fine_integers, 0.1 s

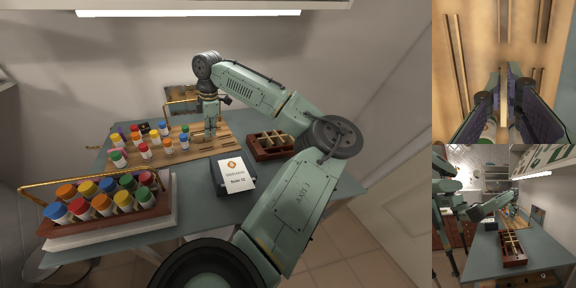R 701 -48 56, 0 0 -100, -99 -16 0, 7. Base. Head -8 43. Camera 238 -11 420, 72 -10 -68, -13 -99 0
70115,-4778,5562,-23942,20286,35,707,0,0,0,-1345,7516

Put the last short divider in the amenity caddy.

70102,-4877,6762,-23954,20284,34,27,-2,-9,0,-1340,7516
